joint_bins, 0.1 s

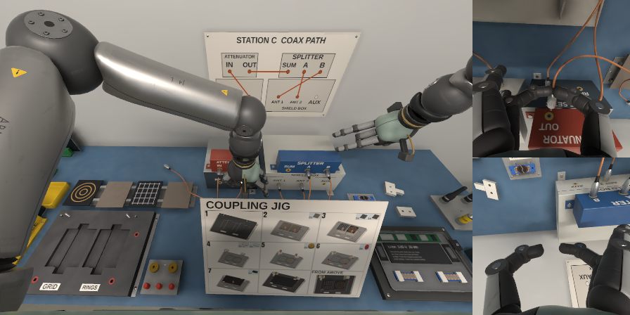R joints 133 70 -127 113 -72 0 41, 547 -409 237, 38 0 -93, 2 100 0, 22, tips 0 -20 129, 23 99 133, 0 19 131, -23 103 129. L joints 110 5 -115 104 -64 8 95, 470 -22 119, 10 1 -100, 6 100 1, 0, tips 0 11 130, 23 -78 145, 0 -5 132, -23 -78 145. Torso joints 724. Base. Head 0 49. Camera 133 -3 648, 66 0 -75, 0 -100 0

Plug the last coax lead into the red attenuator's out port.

128 128 128 128 128 128 128 44 128 128 128 128 128 128 128 128 128 128 128 128 127 127 128 120 128 135 122 0 128 128 128 128 128 128 128 128 128 128 128 128 128 128 128 128 128 128
